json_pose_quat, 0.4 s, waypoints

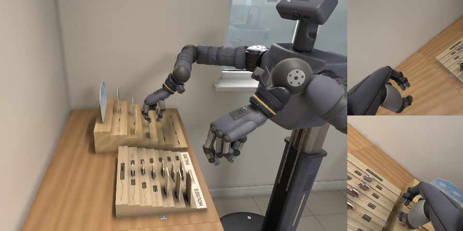R 552 -185 1029, 2 0 -100, 99 -15 2, 19, tips 16 30 124, 24 64 125, 7 64 125, -10 40 66, -22 39 59. L 529 350 1203, 0 0 -100, -99 17 0, 19, tips 15 -30 124, 24 -64 125, 7 -64 125, -10 -40 66, -21 -39 60. Base. Camera 807 781 1549, -30 -84 -45, -95 31 6
{"right": {"position": [0.552, -0.185, 1.029], "rotation": [0.008, 0.760, 0.650, 0.006], "gripper": 0.019, "thumb": [0.016, 0.030, 0.124], "index": [0.024, 0.064, 0.125], "middle": [0.007, 0.064, 0.125], "ring": [-0.010, 0.040, 0.066], "little": [-0.022, 0.039, 0.059]}, "left": {"position": [0.529, 0.350, 1.203], "rotation": [0.000, -0.646, 0.764, 0.001], "gripper": 0.019, "thumb": [0.015, -0.030, 0.124], "index": [0.024, -0.064, 0.125], "middle": [0.007, -0.064, 0.125], "ring": [-0.010, -0.040, 0.066], "little": [-0.021, -0.039, 0.060]}, "base": [0.000, 0.000, 0.000]}

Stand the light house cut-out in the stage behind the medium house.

{"right": {"position": [0.548, -0.285, 1.016], "rotation": [0.001, 0.762, 0.647, -0.001], "gripper": 0.020, "ring": [-0.010, 0.040, 0.065], "little": [-0.022, 0.040, 0.059]}, "left": {"position": [0.529, 0.351, 1.203], "index": [0.024, -0.063, 0.125], "little": [-0.022, -0.039, 0.059]}}
